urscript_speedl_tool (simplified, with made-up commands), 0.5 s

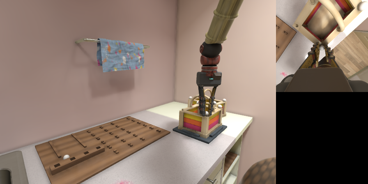R 314 210 643, 0 100 0, 100 0 -4, 19. Base. Camera 351, 0 18 98, 100 1 0

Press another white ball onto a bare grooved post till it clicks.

speedl(in_tool([-0.006, 0.001, 0.027, 0.00, -0.01, 0.00]), a=5)
rq_move(237)
set_base([0.000, 0.000, 0.000])
